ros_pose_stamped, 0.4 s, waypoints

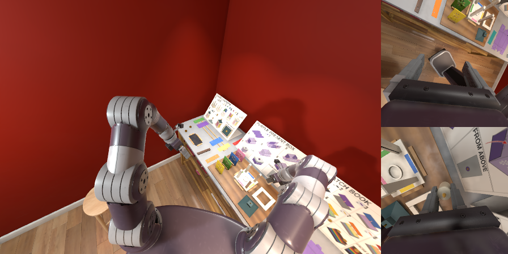R 477 -468 92, 20 8 -98, 43 -90 2, 30. L 430 134 345, 5 -41 -91, -63 -72 29, 94. Base. Camera 24 12 968, 70 13 -71, 18 -98 0
right_pose: {position: {x: 0.4773, y: -0.4680, z: 0.0918}, orientation: {x: -0.969, y: -0.221, z: -0.107, w: 0.015}}
right_gripper: {position: 0.0304}
left_pose: {position: {x: 0.4302, y: 0.1336, z: 0.3448}, orientation: {x: 0.923, y: -0.321, z: 0.093, w: 0.191}}
left_gripper: {position: 0.0940}
base: {forward: 0.0000, left: 0.0000, turn_left: 0.000}

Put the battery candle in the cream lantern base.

right_pose: {position: {x: 0.4782, y: -0.4405, z: 0.2016}, orientation: {x: -0.958, y: -0.265, z: -0.106, w: 0.021}}
right_gripper: {position: 0.0000}
left_pose: {position: {x: 0.4298, y: 0.1341, z: 0.3450}, orientation: {x: 0.923, y: -0.321, z: 0.094, w: 0.191}}
